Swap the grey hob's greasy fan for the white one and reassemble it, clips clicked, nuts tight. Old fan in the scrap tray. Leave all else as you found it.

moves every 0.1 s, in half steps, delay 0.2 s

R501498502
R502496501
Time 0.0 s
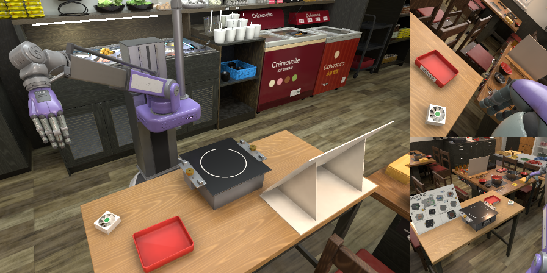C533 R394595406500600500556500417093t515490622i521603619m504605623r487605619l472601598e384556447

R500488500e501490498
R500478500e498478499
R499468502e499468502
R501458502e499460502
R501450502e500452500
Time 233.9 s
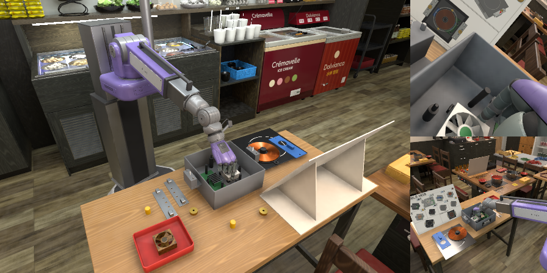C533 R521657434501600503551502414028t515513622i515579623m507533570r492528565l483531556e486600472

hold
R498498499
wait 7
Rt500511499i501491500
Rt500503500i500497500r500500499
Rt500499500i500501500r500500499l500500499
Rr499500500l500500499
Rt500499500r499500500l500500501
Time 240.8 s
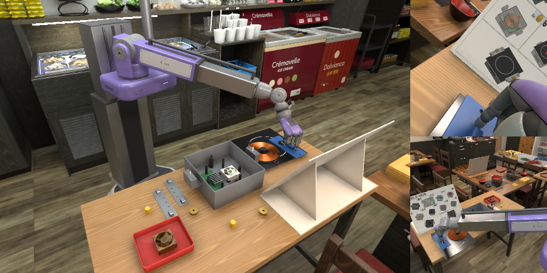C533 R596657480500600500552500415021t515518622i515572623m506536587r491531578l482532571e555601509

Rt500505500i501493500
Rt500505500i500497500
Rt500506498i501494499m500500499r500500499l501500499
Rt501513497i502488498m500499496r500499496l501500497
Rt502517495i503482496m500498496l502499496
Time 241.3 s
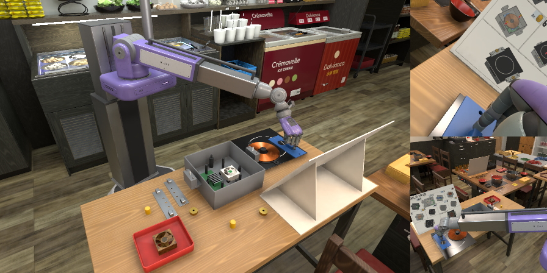C533 R596657480500600500552500415017t515520623i515567623m506536587r491531578l482532571e555601509

Rm500498496r500499496l502499496
Rt501519495i502482495m500498496r500499496l502499496
Rm500498496r500499496l501499496
Rm500499496r500499496l501499496
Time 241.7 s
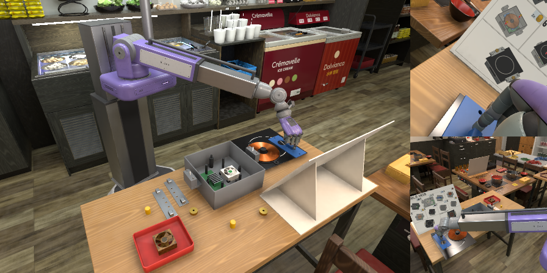C533 R596657480500600500552500415014t515521622i516565623m506534582r492530575l483531566e555601509

Rm500499496r500499496l501499496
Rm500499496r500499496l501500497
R498496499m500499496r500499496
R498488499m500499496r500499496l500501499
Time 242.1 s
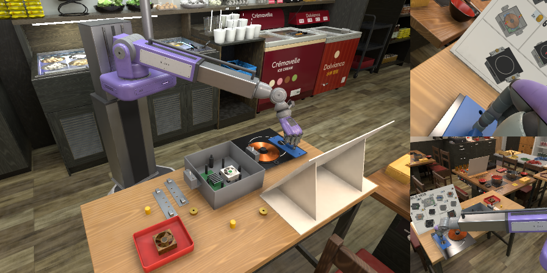C533 R596657480500600500552500415013t515521622i515565623m506533577r492529570l484530561e555601509

R496478498
R492456498500502500500t502518496i503482496m500500497r500500496l500501499
R486434493500508500500
R464420479500520500500
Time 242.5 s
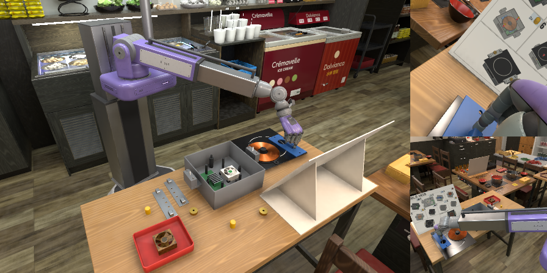C533 R596654480500600500552500415013t515521622i515565623m507532573r492528567l483530558e555600509

R440420464500532500500t502519495m500501498r500500497
R418428453500542500500
R412436448500546500500
R409440446499550502500
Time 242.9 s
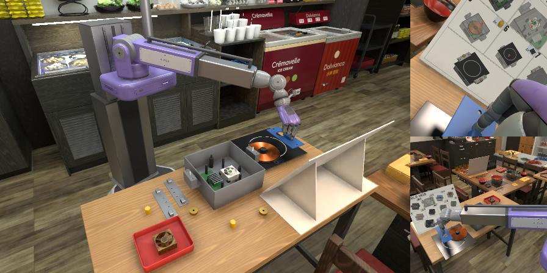C533 R588640475500600500539500408014t515520622i516564623m507532571r492528565l483531557e551588508

R408444443499550502500
R405450444499552502500
R402458442500552500500
R399470438499554502500
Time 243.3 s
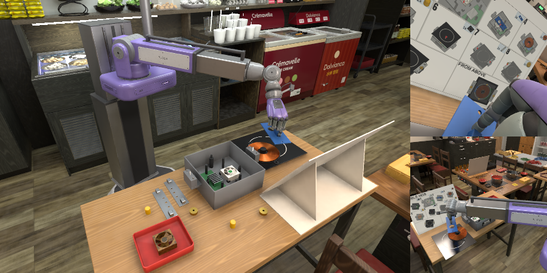C533 R569628464501600500503500400014t515519622i516564623m507533570r492528565l483531557e541576501

R397480438501556503500
R395490437501556503500t503520495i501485496
R395496437499556502500
R395498437499556502500
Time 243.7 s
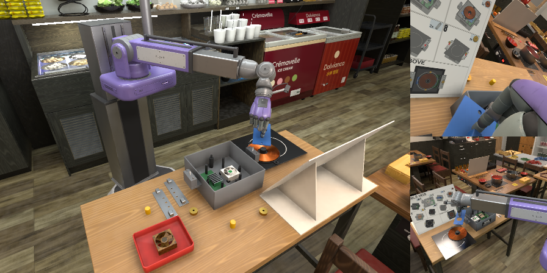C533 R550624452501600500467500406014t515520622i516564622m507533570r492528565l483531557e533573491

R395498437499556502500
R394498436499558502500
R395502437499556502500
R403522443502552501500
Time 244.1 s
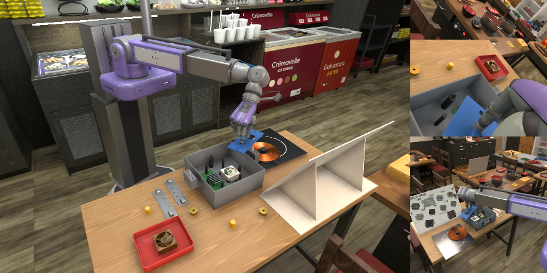C533 R533624441501600500439500421013t516520622i515565623m507533570r492528565l483531557e526573481

R416548449502546501500
R445580467499530502500
R473594483499514502500
R488588496
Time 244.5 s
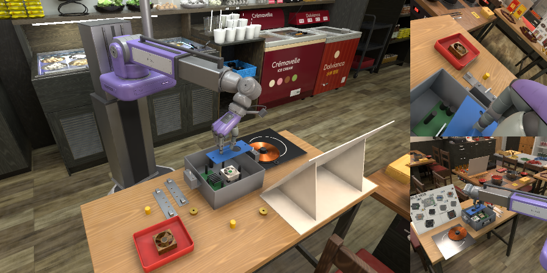C533 R516630431501600500416501445013t516520622i515565623m507533570r492528565l483531557e518576467

R496566500
R497538501
hold
hold
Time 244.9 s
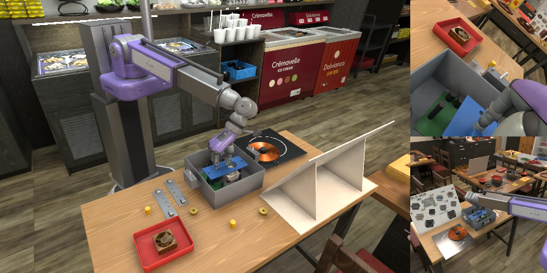C533 R513646430500600500415500448013t516520622i515565623m507533570r492528565l483531557e516590464

hold
R497498501
R496500500497500496500
R492504498497498494500
R491506500497498494500t501519495i503483496
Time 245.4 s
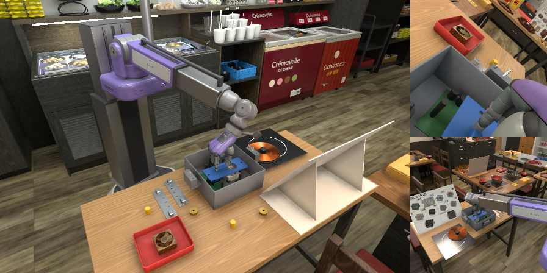C533 R513647430500600499415500448013t516520622i515565623m507533570r492528565l483531557e516592464

R491506500497498496500
R496508500
R498508499
R498508499
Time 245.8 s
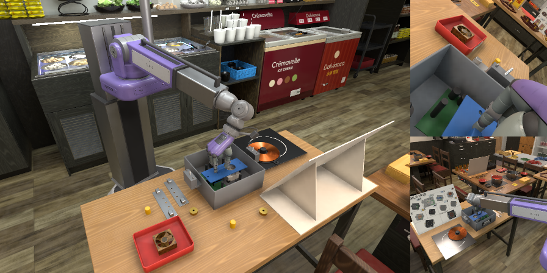C533 R512648429503600498415501447013t516521622i516565623m507533570r492528565l483531557e514593465

R497508501
R497510501
R497510501
R497510501
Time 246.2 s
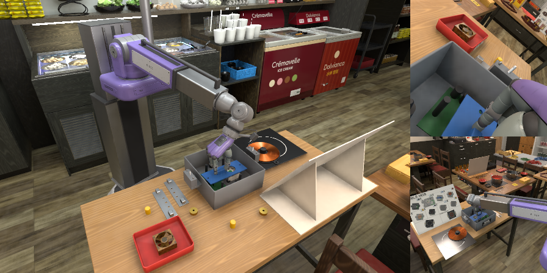C533 R512650429503600497415501447013t516521622i516565623m507533570r492528565l483531557e514595465

R497498501
hold
hold
hold
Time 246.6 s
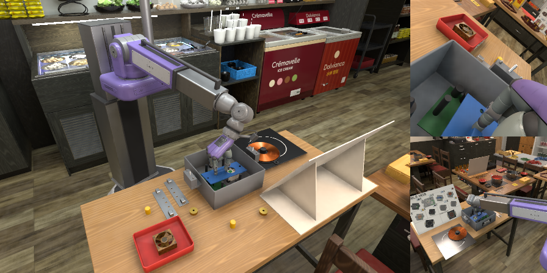C533 R512650429503600497415501447014t516520622i516565623m507533570r492528565l483531557e514595465

hold
hold
R497500501501500498500
R496500500505502494500
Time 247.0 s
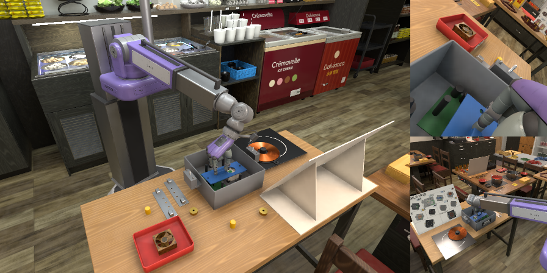C533 R512650429503600497415501447014t516520622i516565623m507533570r492528565l483531557e514595465

R493500496510504489500
R496500495509504491500
hold
R500498500501500498500
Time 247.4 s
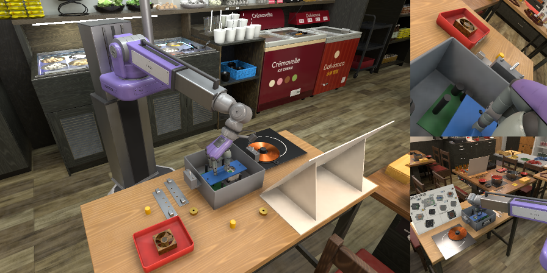C533 R512651429507600502414507449013t516520622i516565623m507533570r492528565l483531557e512594462

R501498503
R498498504
hold
R495498502
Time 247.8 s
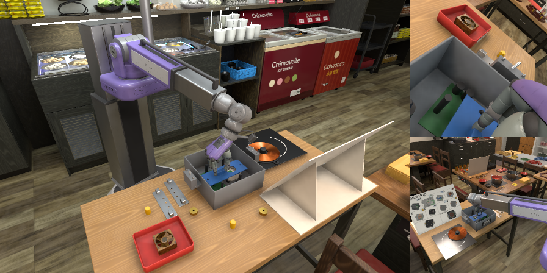C533 R512651429508600502414508449013t516520622i516565623m507533570r492528565l483531557e512594462

R496498500
hold
R500498500
R500502500
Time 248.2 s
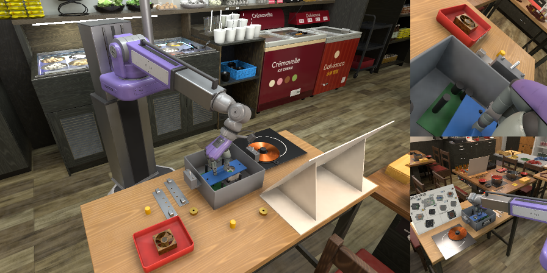C533 R512651429508600502414508449013t516520622i516565623m507533570r492528565l483531557e511594462

R500504500
R498506499
R498506499
R497506501
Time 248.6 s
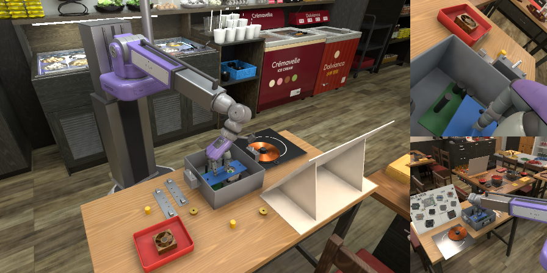C533 R512652429508600502414508449013t516520622i516565623m507533570r492528565l483531557e512595462

hold
hold
R498498499
hold
hold
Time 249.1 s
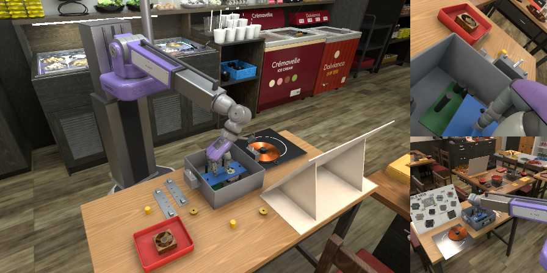C533 R512652429508600502414508449014t516520622i516565623m507533570r492528565l483531557e512595462

hold
R498498499
hold
hold
R497500501500500500500
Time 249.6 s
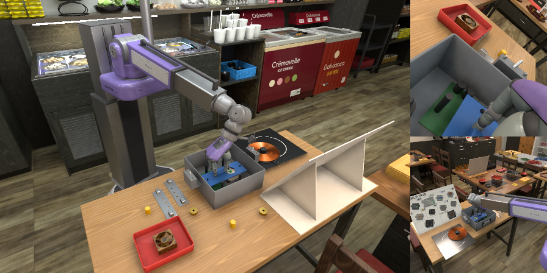C533 R512652429508600502414508449014t516520622i516565623m507533570r492528565l483531557e512595462

hold
Rt501510498i501492499r500500499l501500500
Rt500501500i500501500r500500499l501500500
Rt500499500r499500500l500500501
Ri500501500r499500500l500500501
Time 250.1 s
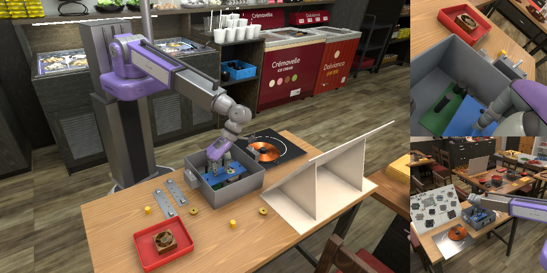C533 R512652429507600502414507449014t516520622i516565623m507533570r492528565l483531557e512595462

Rt500500499i500501500r500500499
Rt500499500i500501500r500500499
Rt500496499i500505500m500500501r500500501
Rt500493500i500512500m500502505r500501506l500500502
Rt499496500i499510500m500501510l500500509
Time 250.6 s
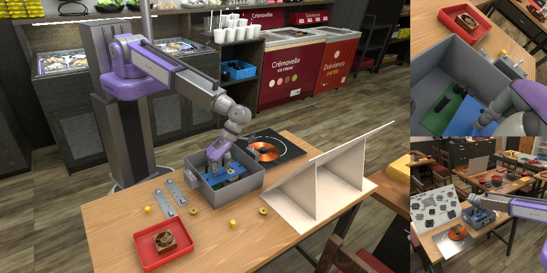C533 R512652429508600502414507449018t516517622i516567623m507533570r492528565l483531557e512595462

Rt499500500m500500509r500500505l500500506
R499488502t499503500m500502509r499501504l500501506
R499472502t500503500m500502507r499501503
R501446503501498498500t500503500m500502504r500501503
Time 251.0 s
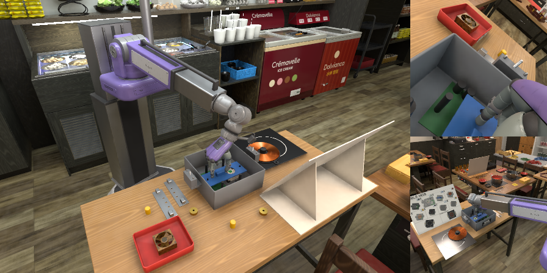C533 R512652429508600502414508449027t515513622i515578623m507534580r492529572l483531563e512595462

R505418507500494500500m499501503r500501503l500501502
R521410520500482500500r500501503l500501502
R548422543499462502500l500501505
R568446560498446504500
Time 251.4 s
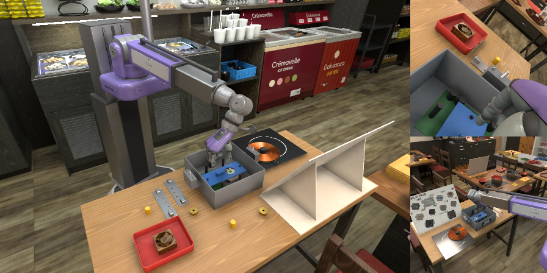C533 R513641430508600502416508447025t515517622i515578623m506536586r492530576l483532566e512587463

R582466572498434504500l500500502
R588478573498430504500l500500501
R589484576497430501500
R588490577497430501500
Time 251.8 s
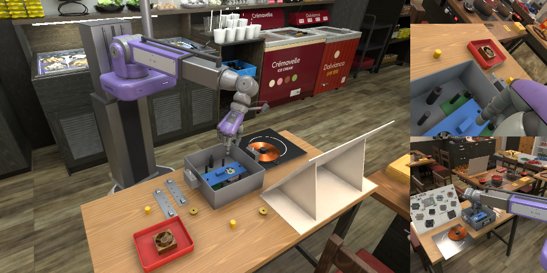C533 R527631441504600504440505420025t515517622i515578623m506536586r492531578l482532570e517578476

R588498577497428501500
R587514575497430501500
R582532572498434499500
R574552566496438498500
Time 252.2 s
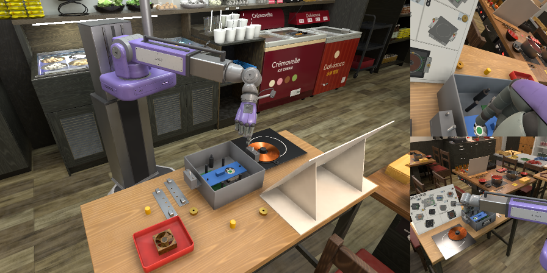C533 R546630458500600502489502401025t515517622i515578623m506536586r492531578l482532570e523578496

R568564560497444496500
R557570550499452497500
R541566537499464497500
R525548522499478497500
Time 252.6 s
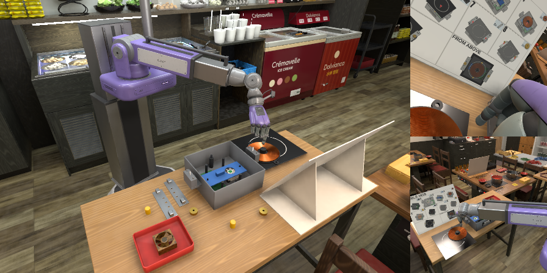C533 R559640468499600500523500403025t515517622i515578623m506536586r492531578l482532570e526585504

R509526509
hold
hold
hold
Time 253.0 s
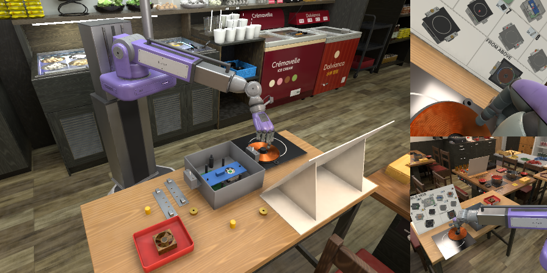C533 R563648472500600500536500407025t515517622i515578623m506536586r492531578l482532570e527593507

R497498501
hold
R497508501t500502500i500497500
R498526499
R498538499t500508498i500491499m501499498r500500497l500500499
R498538499t500501500i500499500m500500501r500500499l500500501
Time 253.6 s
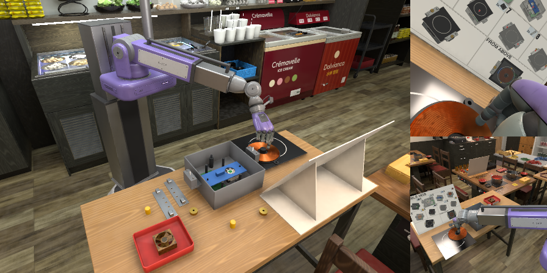C533 R563649473500600500536500407024t515517622i515577623m506536586r492531578l482532570e527594507

R496526500t500502500i500497500m500500501l500500501
Rt500498501i500503501m500501501r500500501
hold
R498498499
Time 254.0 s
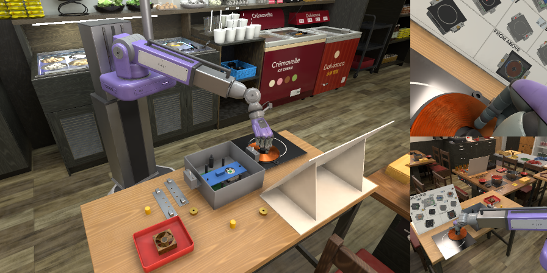C533 R563656473500600500536500407018t515521622i515573623m506536587r492531578l482532570e527600507

hold
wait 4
Rt500502500i500492500
Rt500506500i500489499
Ri500490499
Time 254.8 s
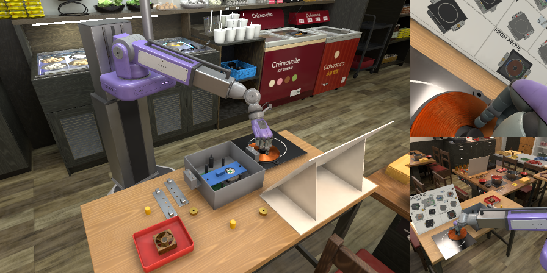C533 R563656473500600500536500407020t515520622i515574623m506536587r492531579l482532570e527600507

Rt500505500
Rt500505500i500501500
Rt500505500
Rt500505500
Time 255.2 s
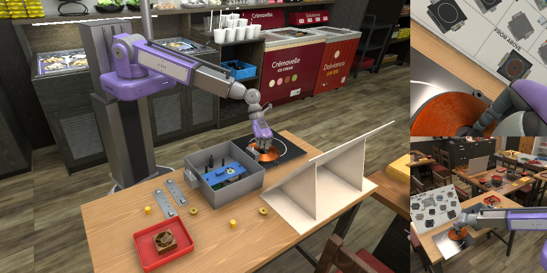C533 R563656472500600500536500407011t515525622i515566623m506536587r492531579l482532570e527600507

Rt500504499i500497500
Rt501512496i502487498m500499497r500499497l501500498
Rt502521492i503479495m500498496r500499496l501499496
Rt503524490i504476493m500498496r500499496l502499496
Rt503526490i504475493m500498496r500499496l502499496
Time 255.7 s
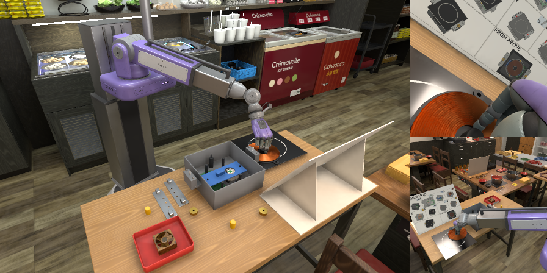C533 R563656473500600500536500407008t515528622i515567623m506536586r492531578l482532570e527600507

Rm500498496r500499496l501500496
Rt502525490m500499496r500499496l501499496
Rm500499496r500499496l501499496
Rm500499496r500499496l501500496
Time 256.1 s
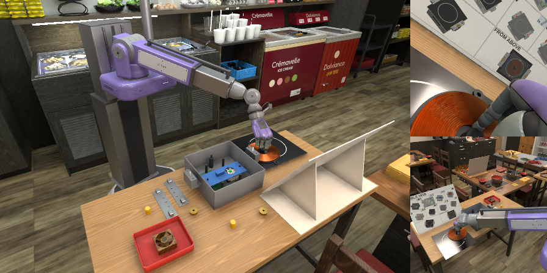C533 R563656472500600500535500406005t516529622i516565623m506534581r492530573l484531564e527600507

Rm500499496r500499496
Rm501499496r500499496
Rm501499496r500500496l500500498
hold
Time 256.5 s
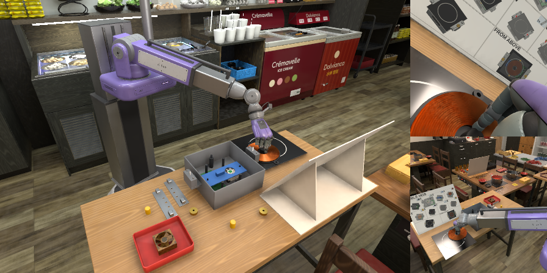C533 R563656472500600500535500406005t515529622i516565623m506532576r492528569l484530559e527600507

Rm500500497r500500497
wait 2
R500492500
R498480499
R498454499
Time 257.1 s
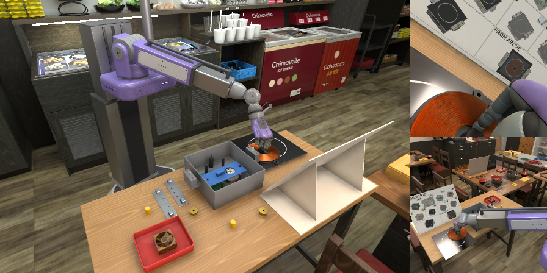C533 R563656472500600500535500406004t515529622i516565623m507532571r492528565l484530557e527600507

R496426500
R497396501
R495382497t504525490m500501499r500501498l500501500
R480382483
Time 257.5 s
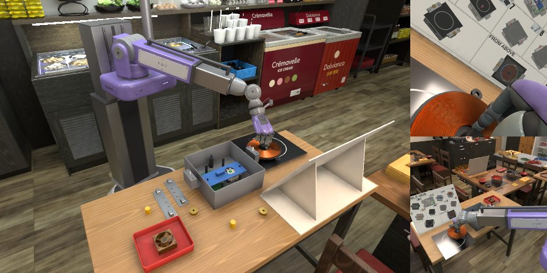C533 R563649472500600500535500407004t515529622i516565623m507532570r492528565l484530557e527594507

R459398465
R434432445
R417466430
R406488420
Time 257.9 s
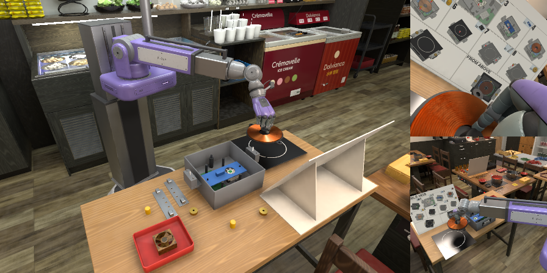C533 R560628470500600500536500407005t516529622i516564623m507533570r492529564l483531556e523576505

R403496418
R403498418
R405498419
R405500419
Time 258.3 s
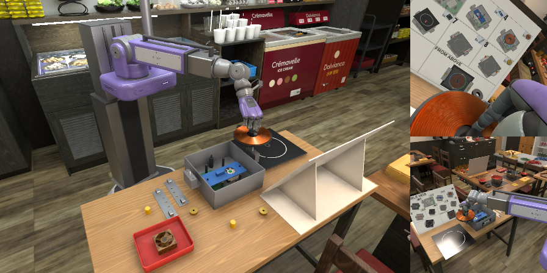C533 R541624453501600500536500407005t516529622i516564623m507533570r492529564l483531556e505573490

R407508422
R415532429
R429554441
R456564464
